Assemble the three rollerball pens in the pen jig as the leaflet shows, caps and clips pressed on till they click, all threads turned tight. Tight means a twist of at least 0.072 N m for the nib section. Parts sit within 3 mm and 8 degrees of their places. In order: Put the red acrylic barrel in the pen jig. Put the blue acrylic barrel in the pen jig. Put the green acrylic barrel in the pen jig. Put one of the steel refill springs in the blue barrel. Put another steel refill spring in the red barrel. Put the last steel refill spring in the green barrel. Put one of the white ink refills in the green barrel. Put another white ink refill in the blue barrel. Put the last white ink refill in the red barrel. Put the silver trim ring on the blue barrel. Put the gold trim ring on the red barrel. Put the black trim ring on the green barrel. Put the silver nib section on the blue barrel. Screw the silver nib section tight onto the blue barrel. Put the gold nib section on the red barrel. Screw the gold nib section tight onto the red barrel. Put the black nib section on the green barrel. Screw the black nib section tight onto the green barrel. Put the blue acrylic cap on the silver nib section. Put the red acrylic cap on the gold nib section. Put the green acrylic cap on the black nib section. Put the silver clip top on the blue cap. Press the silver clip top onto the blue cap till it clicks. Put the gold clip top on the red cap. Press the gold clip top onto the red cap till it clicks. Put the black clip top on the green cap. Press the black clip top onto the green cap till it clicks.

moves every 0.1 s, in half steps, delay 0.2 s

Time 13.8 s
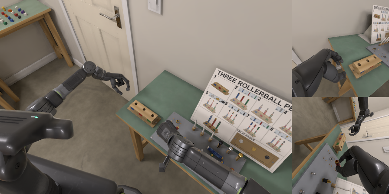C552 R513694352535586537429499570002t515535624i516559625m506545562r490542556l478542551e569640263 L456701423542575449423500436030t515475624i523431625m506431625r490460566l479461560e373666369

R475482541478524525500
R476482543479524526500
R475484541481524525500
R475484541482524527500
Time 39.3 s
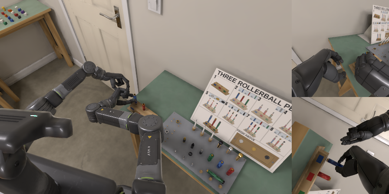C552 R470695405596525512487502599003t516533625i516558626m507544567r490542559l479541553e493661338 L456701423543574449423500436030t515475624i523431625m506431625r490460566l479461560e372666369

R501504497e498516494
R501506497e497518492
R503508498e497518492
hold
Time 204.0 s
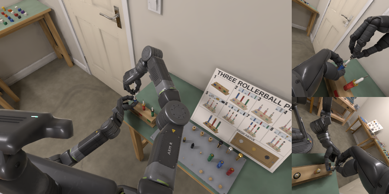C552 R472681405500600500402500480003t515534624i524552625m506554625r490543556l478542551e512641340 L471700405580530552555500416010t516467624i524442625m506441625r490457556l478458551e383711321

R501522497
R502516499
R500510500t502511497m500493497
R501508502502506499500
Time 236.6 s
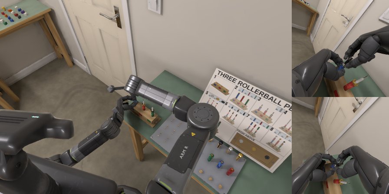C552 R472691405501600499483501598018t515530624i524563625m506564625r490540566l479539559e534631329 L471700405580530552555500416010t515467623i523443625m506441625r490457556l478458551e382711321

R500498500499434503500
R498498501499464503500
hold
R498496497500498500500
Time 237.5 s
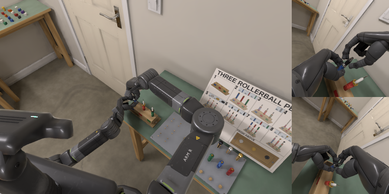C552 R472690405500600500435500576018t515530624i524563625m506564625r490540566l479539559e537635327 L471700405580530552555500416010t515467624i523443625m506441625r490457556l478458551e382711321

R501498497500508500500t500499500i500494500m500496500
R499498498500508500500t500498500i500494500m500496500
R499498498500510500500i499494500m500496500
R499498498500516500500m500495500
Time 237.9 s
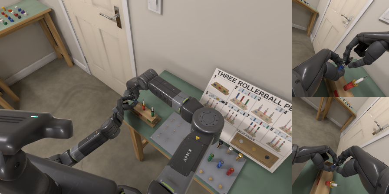C552 R472690405500600500438500578011t515532625i524556626m506559625r490540566l479539559e537634327 L471700405580530552555500416010t515467624i523443625m506441625r490457556l478458551e382710321

R499498498500540500500i499499499m500495500
R501498497501566497500m500495500
R499498498501584497500t501505499i500496499m500500499 Lt502491499
R499498498500596500500t501509498i499494499m500499498r500500499l500500499
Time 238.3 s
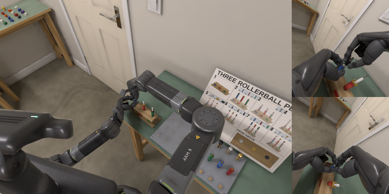C552 R472690405500600499453500588008t514530625i524553626m506553625r490540566l479539559e537633327 L472700405580530552555500416010t515467624i523443625m506441625r490457556l478458551e382711321

R499498498501604502500t501513497i499492498m500497497r500500497l501500497
R497498499500608500500t502512497m499495498
R497498499502606499500t503512497i498493498m499494498r500500497e423498543
R497498499499608498500r500500497l501500498
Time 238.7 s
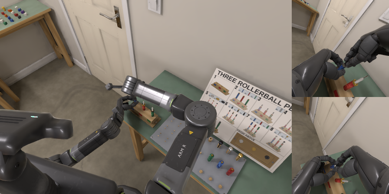C552 R472690405500600500514500599004t513533624i524551626m507554625r490540564l479539557e532630330 L471700405580530552555500416010t515467625i523443625m506441625r490457556l478458551e382711321

R499498498499606498500t504511497m500494497l500500498
R498498497497606499500r500500497l500500498e403514535
R498498497499606498500r500500497l500500498
R498498497500606500500
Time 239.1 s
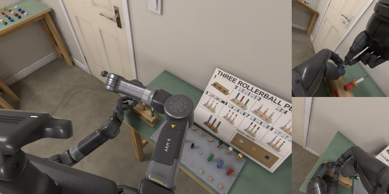C552 R472690405500600500575500566004t513533624i524550626m506554625r490540561l479539555e517631338 L471700405580530552555500416010t515467625i523442625m506441625r490457556l478458551e382711321

R498498497500602500500i498493497r500501498l500501498
R499498496498596501500 Lt500492497
R498498494498584501500
R498498494498554501500t505512497r499501499l500501499
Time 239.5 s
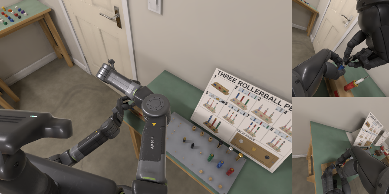C552 R472690406501600501600499504004t513533624i524550626m506554625r491540558l479540553e498635343 L471700405580530552555500416010t516466625i523442625m506441625r490457556l478458551e382710321

hold
hold
R501498497r500501499l500501499
R501498497500500500500
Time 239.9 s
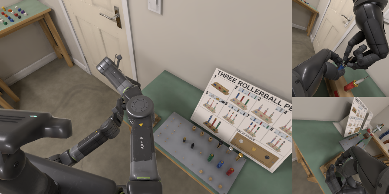C552 R472690405500600500596500473004t514533624i524550626m506554625r490541557l478541552e485637343 L471700405580530552555500416010t515466624i523442625m506441625r490457556l478458551e382710321

Rt504511497m500495498 Li499505499
Rt502505499i499496499m500497499 Lt500496499i500502499m500504498
R499498498500496500500t500499500i500501500m499500500r500499501l500499501 Lt500501500i500500499m500499500
R499498498500492500500m500501500 Li500499500
R501498497501488502500t500498500i500505501m500502500 Lt500502500i500499500m500499500
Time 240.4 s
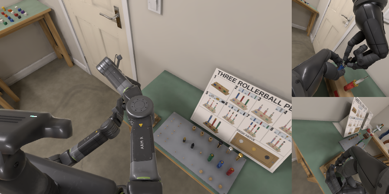C552 R472690405501600500596499473004t514533624i525551626m506554625r490542556l478542551e485637343 L471700405580530552555500416010t515467624i523442625m506441625r490457556l478458551e382710321

R501498497501468502500t500498500i500503500m500502500e544488501 Lt500503500i500498500m500498500
R501498497500436500500t500497500i500504500m500503500 Lt500504500i500497500m500497500
R501498497500410500500t501494500i501514499m500509500r500500503l501500501 Lt500502500i500497500m500497500
R501498497498396501500t501496500i501517499l500500503e604476485 Lt500501500
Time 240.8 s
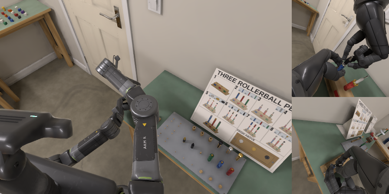C552 R472690405500600500599500487008t514530625i524552626m506557626r490541557l478541552e489636343 L471700405580530552555500416016t515469624i523439625m506438625r490457556l478458551e382711321

R503498498498390501500t501499500i499512496r500499503l501499503 Li500498500r500501504l500502503
R502496499500388500500t501502500i499506499r500499506l501497504 L499500498t500501500m500499500l500501503e493498512
R501498497501388502500i499500501l501498504 Lr500502507l501502505e490496514
R501496497501388502500 Li500499500l501501503
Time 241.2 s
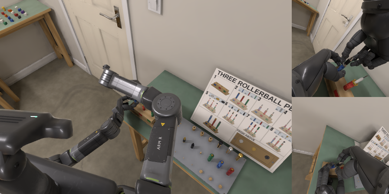C552 R472690405501600499585500553024t515527625i524566624m506565626r490540560l478540555e507632341 L471700405580530552555500416020t515471624i523436625m506436625r490458558l478459552e382711321

R501496497498388501500e589492456 Lr500499503
R501498497498388501500i500499500r500500501l500500501 Lr500500502l500500502
R499498498501390502500l500500501 Lr500500502
R500498500501400502500l500500501e549504469 L499500498l500500502
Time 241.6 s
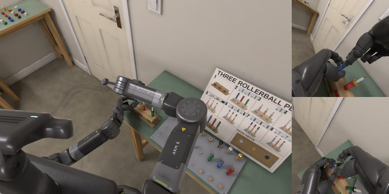C552 R472690405501600499525501597022t515528625i523566626m506565626r490540565l479539558e526630334 L471701405580530552555500416022t515471624i523435625m506435625r490459563l479460556e381710323

R500498500501408502500e531498479 Ll500500502
R501496502499416503500 Lr500501501
R501496502499418503500
R500496500499418503500 Ll501501501
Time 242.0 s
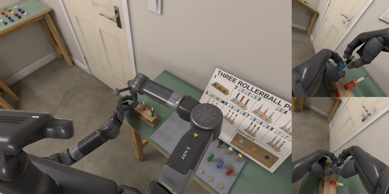C552 R472691405501600500461501592022t515528625i523566626m506565626r490540566l479539559e536630328 L471701405580530552555500416022t515472624i523435625m506435625r490459565l478460559e381710322

R498498501501416502500e482558512
R497498499500412500500e461566522
R499502498500424500500
R498508497500454500500
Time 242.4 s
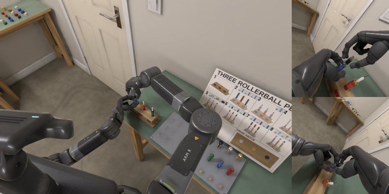C552 R472690405500600500419500558022t515528625i523566626m506565626r490540566l479539559e536637328 L471701404580530552555500416022t515472624i523435625m506435625r490460566l479461560e381710323

R499512498
R501508497
hold
hold
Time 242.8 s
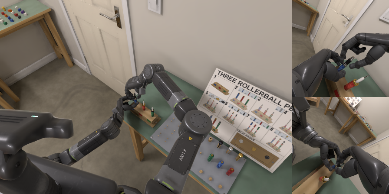C552 R472692405500600500406500534022t515528625i523566626m506565626r490540566l479539559e530644331 L471701405580530552555500416022t515472624i523435625m506435625r490460566l479461560e381710322

hold
Lt500499500i500501500m500502500
Lt500496500i500504500m500505500
R499498498
Lt500496500i500504500m500505500
Lt500497500i500504500m500505500
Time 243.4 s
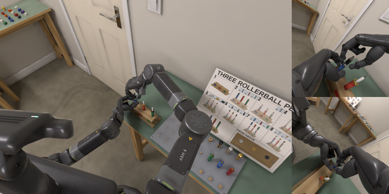C552 R472692405500600500406501534022t515528625i523566626m506565626r490540566l479539559e530644331 L471701405580530552555500416019t515470624i523436625m506437625r490460566l479461560e381710322

Lt500497500i500504500m500500499
Lt500501500i500505500m500499499
Lt500496499i500502500m500504499
Lt501484495i499507497m499510497r500499498l500499498
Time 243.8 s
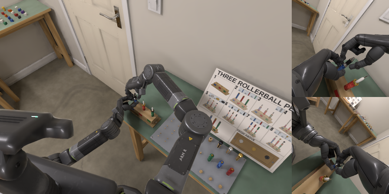C552 R472692405500600500406501534022t515528625i523566626m506565626r490540566l479539559e530644331 L471701405580530552555500416012t515468624i524441626m507440626r490460566l479461560e381710322

Lt503474490i498511495m499514495r500500497l500500497
Lt504471488i497513494m499515493l501500497
Li497514495r500500497l501500497
Lm499515493r500500497
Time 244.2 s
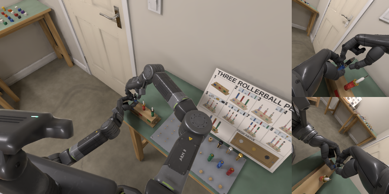C552 R472692405500600500406501534022t515528625i523566626m506565626r490540566l479539559e530644331 L471701405580530552555500416010t515466624i524442625m506441625r490460564l479461558e381710322

Ll500500498
Li498514494r500500497l500500498
hold
Lr500499497l500499498
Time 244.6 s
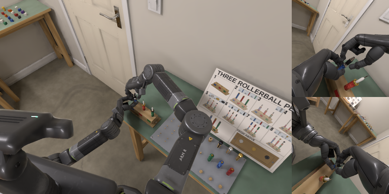C552 R472692405500600500406501534022t515528625i523566626m506565626r490540566l479539559e530644331 L471701405580530552555500416009t515466624i523442626m507442625r490460561l479461555e381710322

hold
Rt500506500i500494500m500494500
R503498501501500502500 Lr499499499l500499499
Ri500494500m500494500
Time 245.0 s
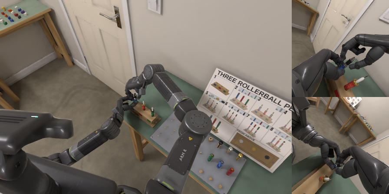C552 R472692405500600500406501534022t515528625i523566626m506565626r490540566l479539559e530644331 L471701405580530552555500416009t515466624i523442625m507442625r490459558l479460553e381710322

R504498499t500500499i500494500m500494500
Ri500494500m500494500 Lm498515492r500499499l500499499
Ri500494500m500494500
Ri500498499
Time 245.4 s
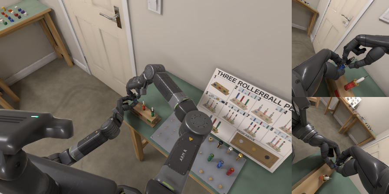C552 R473692405500600500406500534010t515533624i524558626m506557626r490540566l479539559e530644331 L471701405580530552555500416009t515466624i523442625m507442625r490459557l478459552e381710322

R499498498t500506499i499496498m500498498
R499498498500514500500t501511498i499495498m500496497r500500497l501501498
R501498497500548500500t501512497i499494498m500496497
R501496497500576500500t501512496i499493497m499495497r500500497l501501497
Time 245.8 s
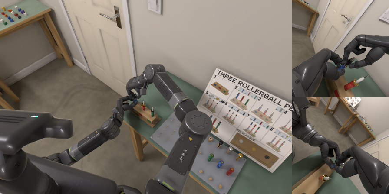C552 R473692405500600500406500535006t515533624i524555625m506554625r490540566l479539559e530644331 L471701405580530552555500416009t515466624i523442625m505442625r490458556l478458551e381710322

R501496497500588500500i498492497m499494497r500500497
R499496498500588500500t502513496r500500497l500500498
R499496498500588500500t503516494i497491496m500492496r500500497l500500498
R499496498500588500500t504516494i498490496r500500497l500500498
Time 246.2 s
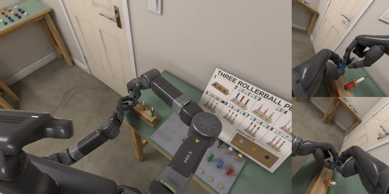C552 R473692405500600500433500574004t514535623i524554625m506553625r490540562l479540556e536641327 L471701405580530552555500416009t515466624i523442625m505442625r490458556l478458551e381710322

R499496498500592500500i498490496l500501498
R497498499500598500500r500501498l500501498
R497496499500606500500
R499496498500612500500t507516494r500501498l500501498
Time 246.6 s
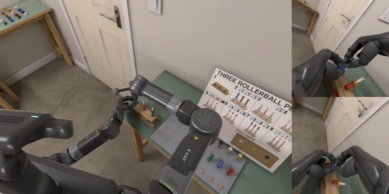C552 R473692405500600499485500599003t512536623i525553625m506554625r490540559l479540553e536636328 L471701405580530552555500416009t515466624i523442625m505442625r490458556l478458551e381710323

R499496498500616500500
R499496498499614498500t511516495i497493497m499489495r499501499e405504546
R499496498499610498500
R499496496499576498500
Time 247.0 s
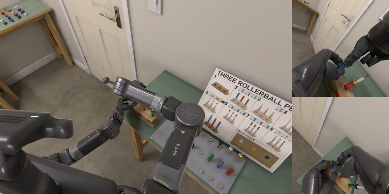C552 R473692406499600501555500584001t509536622i524551624m507555625r490541557l478542551e525638335 L471701405580530552554500416009t515465624i524442625m505441625r490458556l478458551e381710323

R499498496499538498500t514516494m498488493r500502499
hold
hold
Rt507517494m500487494
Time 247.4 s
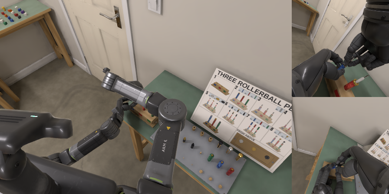C552 R472692406500600501584500554003t512535623i523551624m505555626r490542556l478542551e512639340 L471701404580530552554500416009t514465624i524442625m505441625r490458556l478458551e381710323

Rt495513496i499495498m501490496
R499496496498500501500t493509497
R499496496498498501500t495506498i499495498m501494497 Lt502485495i499508497m500510496
R499498496498496501500t493499500i500501499m501501498r500500503l500500502 Lt500499500i500501500m500501500
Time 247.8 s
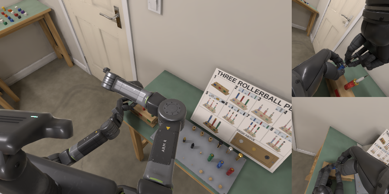C552 R473692406500600501585499553000t524544621i522551624m505552625r490543556l478542551e511639340 L471701404580530552554500416009t514465624i523442625m505441625r490458556l478458551e381710322

R498498497500492500500t492489503i501510501m500509500r500498507l501497505 Lt500501500i500499500m500499500
R498498497500488500500t491485503i501513501m500512500r500498506l501498508 Lt500501500i500498500m500498500
R499498496498470501500t491483503i501510501m500512501 Lt500501500i500497500m500498500
R501500494498434501500t491485502m500506501r500500502l500500503e560488478 Lt500501499i500497500m500497500
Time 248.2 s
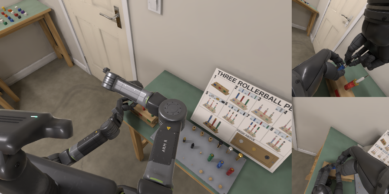C552 R473692406500600501583499556001t522541622i523558625m506557624r490541560l479540554e512639340 L471701404580530552554500416012t514468624i524442625m505440626r490458556l478458551e381710322

R502498496500404500500t497494501r500500502l500500501 Lt500504500i500495500m500496500r500501502l500501501
R502498496500388500500t500501500r500500502 Lt501503500m501496500r500502506l501502505
R501498497501384502500t502503500r500500502e585498454 Li500497500l500501503
R501498497501386502500 Ll501502505
